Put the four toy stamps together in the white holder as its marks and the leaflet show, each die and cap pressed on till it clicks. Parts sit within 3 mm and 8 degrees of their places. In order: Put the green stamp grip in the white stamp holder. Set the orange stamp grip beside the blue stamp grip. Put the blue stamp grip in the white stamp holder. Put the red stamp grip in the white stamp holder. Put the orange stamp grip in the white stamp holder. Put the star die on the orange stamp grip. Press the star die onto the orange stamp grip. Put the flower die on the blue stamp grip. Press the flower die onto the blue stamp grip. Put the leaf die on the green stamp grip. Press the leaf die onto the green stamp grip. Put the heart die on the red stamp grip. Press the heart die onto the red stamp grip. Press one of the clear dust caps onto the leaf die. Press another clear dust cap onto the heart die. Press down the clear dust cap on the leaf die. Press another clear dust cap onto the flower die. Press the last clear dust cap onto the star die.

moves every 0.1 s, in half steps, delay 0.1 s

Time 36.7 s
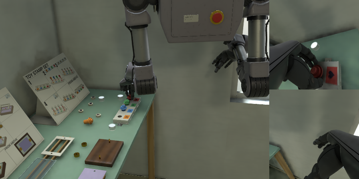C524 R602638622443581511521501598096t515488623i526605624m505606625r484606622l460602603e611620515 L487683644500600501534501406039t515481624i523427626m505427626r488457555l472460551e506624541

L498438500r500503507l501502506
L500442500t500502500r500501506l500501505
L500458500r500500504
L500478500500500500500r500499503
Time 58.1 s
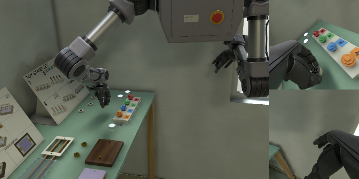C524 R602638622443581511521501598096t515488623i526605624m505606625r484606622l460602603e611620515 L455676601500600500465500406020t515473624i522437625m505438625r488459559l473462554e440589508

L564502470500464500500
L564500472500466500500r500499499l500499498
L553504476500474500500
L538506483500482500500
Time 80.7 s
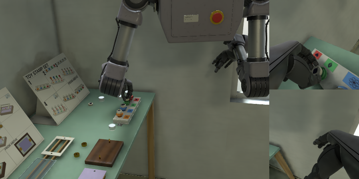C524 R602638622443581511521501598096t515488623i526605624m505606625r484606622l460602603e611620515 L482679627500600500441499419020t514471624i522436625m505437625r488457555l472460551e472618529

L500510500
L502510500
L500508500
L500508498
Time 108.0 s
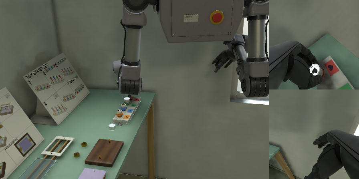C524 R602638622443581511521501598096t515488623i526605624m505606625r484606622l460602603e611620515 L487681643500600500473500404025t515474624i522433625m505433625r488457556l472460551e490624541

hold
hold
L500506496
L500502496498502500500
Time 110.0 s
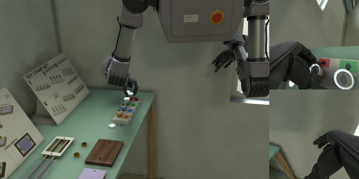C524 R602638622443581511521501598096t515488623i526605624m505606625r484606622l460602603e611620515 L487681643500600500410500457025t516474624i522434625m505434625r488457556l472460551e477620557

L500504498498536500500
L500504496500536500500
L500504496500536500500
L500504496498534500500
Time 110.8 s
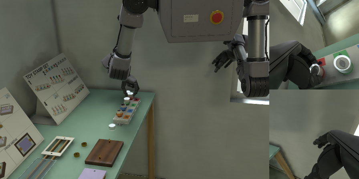C524 R602638622443581511521501598096t515488623i526605624m505606625r484606622l460602603e611620515 L487681643500600500400500497025t516474624i522434625m505434625r488457556l472460551e478617569

hold
Lt502482495i499510497m500509497
L500508496t501500500i500501500m500501500
Lt500501500i500499500m500499500
hold
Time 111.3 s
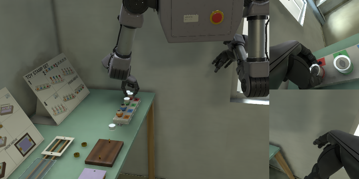C524 R602638622443581511521501598096t515488623i526605624m505606625r484606622l460602603e611620515 L487681643500600500400500497027t516476624i522434625m505433625r488457556l472460551e478617569

L500502496t500499500i500499500m500499500
L500494498t500500499i500499500m500499500
L500482500t500504500i500495500m500495500
L498468498500496500500t500507500i501492500m500491500r500502505l500501504
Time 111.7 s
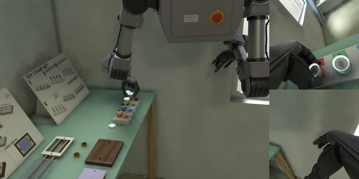C524 R602638622443581511521501598096t515488623i526605624m505606625r484606622l460602603e611620515 L487682643500600499400500497031t516477624i522432626m505431625r488457556l472460551e478617569

L494460485500480500500t500509500i501490500m500490500r500501505l501502505
L490460468500462500500r500501505l501502506
L488474452500446500500t500503500r500501505l500501505
L486488448500440500500r500501505
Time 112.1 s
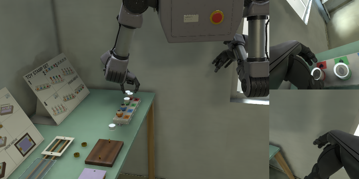C524 R602638622443581511521501598096t515488623i526605624m505606625r484606622l460602603e612620515 L486674640500600500401500483049t515486624i523422626m505421625r488458560l473462556e474618560

L486498450500442500500r500501504
L487500456500450498500l500500501
L490504467500462498500
L493508475500476500500
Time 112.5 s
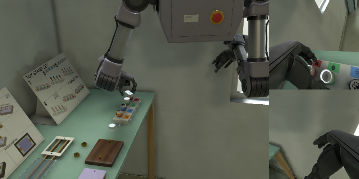C524 R602638622443581511521501598096t515488623i526605624m505606625r484606622l460602603e612620515 L484673630500600499416500446051t515486624i523421626m505420625r489460566l473462559e467617540

L496508487500488500500
L499508496
hold
hold
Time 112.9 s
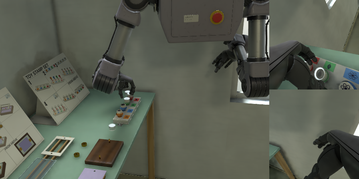C524 R602638622443581511521501598096t515488623i526605624m505606625r484606622l460602603e611620515 L483674626500600499422500437051t515486624i523421626m505420625r489460566l473463560e466616534

hold
L500518498t500498500i500502500m500502500
L500532500t500495500i500505500m500505500
L502534500m500505500
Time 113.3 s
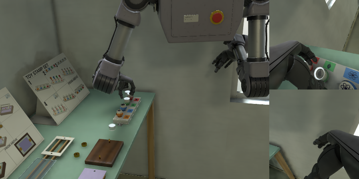C524 R602638622443581511521501598096t515488623i526605624m505606625r484606622l460602603e611620515 L482675626500600499422500437050t515486624i523421626m505420625r489460566l473463560e466617534

L500524500t500495500i500505500m500505500
Li499505500m500505500
L500506500t500497500i499505500m500505500
Lt499497500i499506500m500505500
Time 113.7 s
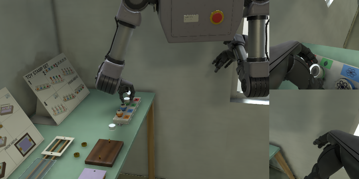C524 R602638622443581511521501598096t515488623i526605624m505606625r484606622l460602603e611620515 L483681626501600499422500437038t516481624i523427626m505427625r489460566l473463560e469618535

L500500500t499496500i499506500m500505500
Li499506500m500505500
Lt500501500i500504500m500506500
Lt501496499i500503499m500502499
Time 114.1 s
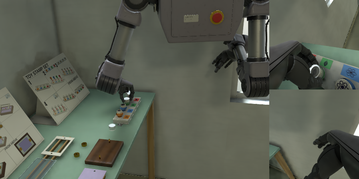C524 R602638622443581511521501598096t515488623i526605624m505606625r484606622l460602603e611620515 L483681626501600499422500437030t514478624i522434626m505433626r489460566l473463560e469618535

Lt501488498i500505498m500504498r500500498l500500498
Lt502481496i499507498m500506497r500500497
Lt502482496i499508498m500507497l500500497
Lt502482496i499510498m500509497r500500497
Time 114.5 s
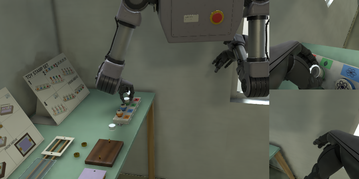C524 R602638622443581511521501598096t515488623i526605624m505606625r484606622l460602603e611620515 L483681626501600499422500437028t515477624i522435625m505434625r489460564l473463558e469618535

Li499510497r500500497l500500498
L500500500500502500500l500500498
L500500500500514500500r500500497l500500498
L500500500502526500500
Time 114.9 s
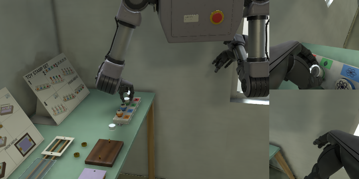C524 R602638622443581511521501598096t515488623i526605624m505606625r484606622l460602603e611620515 L483681626501600499422500437027t515477624i522435626m505434625r489460561l473462555e469618535

L500504502500522500500m500508497r500499497l500499498
L500508500
hold
L500506498500500500500t501482496r500499499l500499498
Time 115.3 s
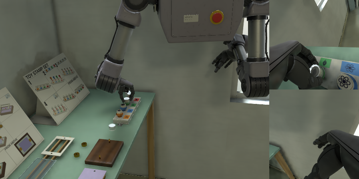C524 R602638622443581511521501598096t515488623i526605624m505606625r484606622l460602603e611620515 L483681627500600500415500448027t515477624i522435625m505434625r488459557l473462553e468618538

hold
hold
hold
L500504498t501491498i500505499m500504499
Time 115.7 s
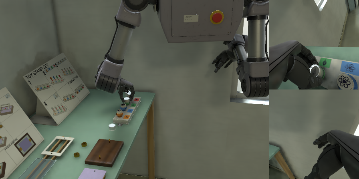C524 R602638622443581511521501598096t515488623i526605624m505606625r484606622l460602603e611620515 L483681627500600500414500448027t515477624i522435625m505434625r488458556l472461551e468618538

L500504498500498500500t501500500i500500501m500501500
Lt500501500i500499500m500499500
L498502498
Lt500501500i500499499m500499500
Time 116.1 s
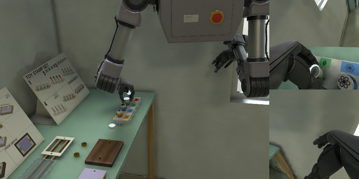C524 R602638622443581511521501598096t515488623i526605624m505606625r484606622l460602603e611620515 L483681627500600500415500448030t515478624i522434626m505433626r488458556l472461551e468618538

L500494500i500499500m500499500
L500484500t500505500i500495500m500495500r500500501l500500501
L499470506t500507500i501490500m500490500r500501505l500501504
L500460530500498500500t500508500i501489500m500489500r500502506l500501505
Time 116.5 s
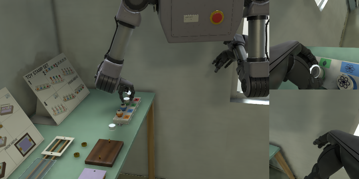C524 R602638622443581511521501598096t515488623i526605624m505606625r484606622l460602603e611620515 L483680626500600500415500448034t515480624i522432626m505431625r488458557l472461551e467618537

L500458561500496500500t500504500r500502506l500501505
L503472589500494500500t500501500r500501505l500501504
L501488607500492500500
L502498613500492500500l500500502
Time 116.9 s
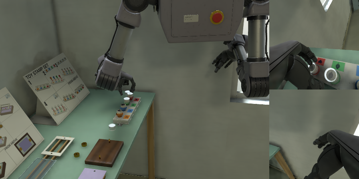C524 R602638622443581511521501598096t515488623i526605624m505606625r484606622l460602603e611620515 L482673637500600500416500446051t515487624i523421626m505420626r489460564l473462557e468618546

L502500613500492500500
L500500611500492502500
L501504607502492502500
L501526585502492502500
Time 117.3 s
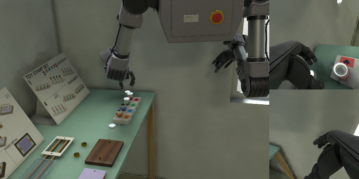C524 R602638622443581511521501598096t515488623i526605624m505606625r484606622l460602603e611620515 L482673660501600499419500441051t515486624i523421626m505420626r489460566l473462559e476616570

L501550559
L501554526500496500500
L499546508
L500532500
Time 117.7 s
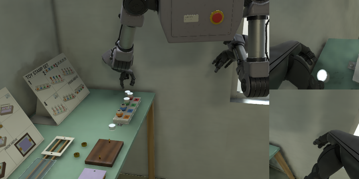C524 R602638622443581511521501598096t515488623i526605624m505606625r484606622l460602603e611620515 L483680674501600499422500438051t515486624i523421626m505420626r489460566l473462559e482610587

L500516498
L500506500
hold
hold
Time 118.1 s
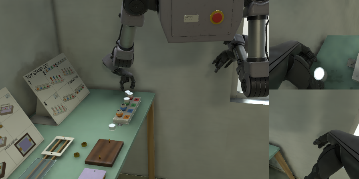C524 R602638622443581511521501598096t515488623i526605624m505606625r484606622l460602603e611620515 L483684673501600499422500437051t515486624i523421626m505420626r489460566l473462559e482609588

hold
L500514500t500496500i500504500m500504500
L500528500t500495500i500505500m500505500
L500532500t500495500i500505500m500505500
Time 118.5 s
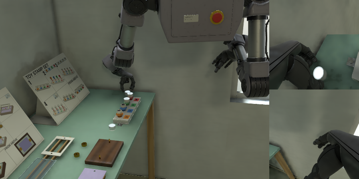C524 R602638622443581511521501598096t515488623i526605624m505606625r484606622l460602603e611620515 L482686673500600499422500437047t515485624i523423626m505422626r489460566l473462559e482609589

L500524500t500496500i499506500m500505500
Lt500496500i499506500m500505500
L500504500t500496500i499506500m500505500
Lt500496500i499506500m500506500
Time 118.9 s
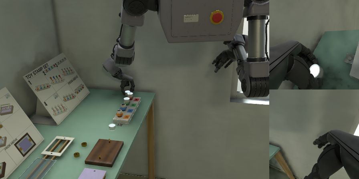C524 R602638622443581511521501598096t515488623i526605624m505606625r484606622l460602603e611620515 L483691673500600499422500437035t515479624i523430626m505429626r489460566l473462559e483607592

Lt500496500i499506500m500506500
Lt501500500i500502500m500506500
L500496500t501493499i500504499m500503499
L500476500t502478494i499510497m500508496r500499498l500500498
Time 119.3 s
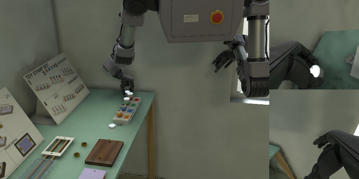C524 R602638622443581511521501598096t515488623i526605624m505606625r484606622l460602603e611620515 L483691674500600499422500437030t515479625i522434626m505434626r489460566l473462559e483607592

L500450498t503465487i499516494m500513493r500500497
L497420490t503463485i499518493m500516492r500500497l500500497
L497408475t503464486i498519493m500518492r500500497
L493428441500500500500m500519492r500500497l500500498
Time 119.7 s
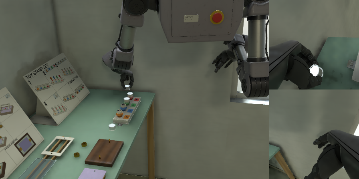C524 R602638622443581511521501598096t515488623i526605624m505606625r484606622l460602603e611620515 L482678672500600500422500437025t515475624i522435625m505433625r489460563l473462557e482611586

L492466406r500500497l500500498
L493490382t505465486r500499497l500500498
L491498378
L490502384r500499498l500499498
